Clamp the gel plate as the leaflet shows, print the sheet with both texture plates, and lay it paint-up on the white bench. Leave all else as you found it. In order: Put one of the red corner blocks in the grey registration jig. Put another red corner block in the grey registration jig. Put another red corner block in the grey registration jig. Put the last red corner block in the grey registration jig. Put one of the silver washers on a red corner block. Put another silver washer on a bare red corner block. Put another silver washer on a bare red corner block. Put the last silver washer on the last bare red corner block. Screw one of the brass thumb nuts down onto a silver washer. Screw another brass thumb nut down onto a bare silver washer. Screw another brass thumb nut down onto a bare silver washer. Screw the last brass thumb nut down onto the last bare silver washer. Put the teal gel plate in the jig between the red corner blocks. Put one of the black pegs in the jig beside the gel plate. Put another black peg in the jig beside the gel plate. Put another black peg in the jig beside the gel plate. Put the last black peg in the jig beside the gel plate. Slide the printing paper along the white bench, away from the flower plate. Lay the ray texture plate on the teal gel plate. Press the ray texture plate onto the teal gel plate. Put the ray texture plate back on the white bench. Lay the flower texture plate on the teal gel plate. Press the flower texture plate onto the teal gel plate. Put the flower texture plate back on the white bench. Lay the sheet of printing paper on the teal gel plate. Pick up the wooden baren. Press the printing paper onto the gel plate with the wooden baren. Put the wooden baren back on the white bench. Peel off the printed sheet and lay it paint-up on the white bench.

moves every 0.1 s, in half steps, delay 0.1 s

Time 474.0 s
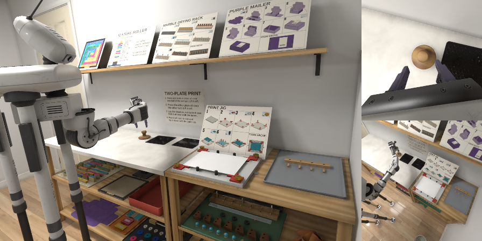C513 R417605672503591542600500494066e438556560

hold
hold
hold
R504524510
R508546523
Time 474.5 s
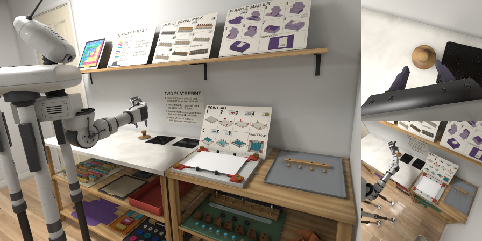C513 R418606673503591542600500494066e437557561

R508558528503500500500
R506552527
R507546521
R501542518
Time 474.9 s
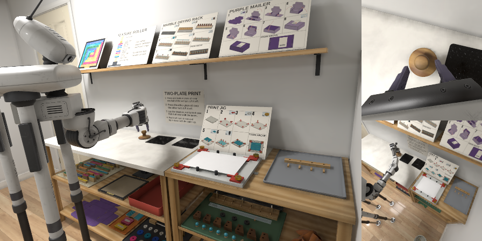C513 R419617678502590543600500494066e432564564

R501540518
R501538516
R501522510
hold
